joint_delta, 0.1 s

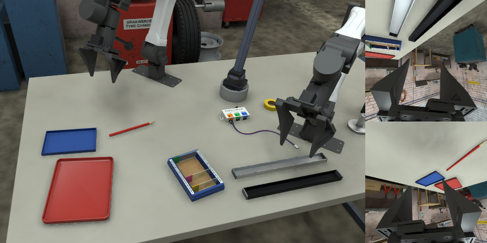R joints -4 -21 125 44 84 -14, 329 -310 122, 53 8 -84, -19 98 -3, 75. L joints 3 -46 143 34 89 -15, 297 296 128, 76 -6 -65, 23 96 18, 75. Camera 960 353 664, -68 -39 -62, -54 84 5

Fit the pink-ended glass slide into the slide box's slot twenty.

L500500500500500500485
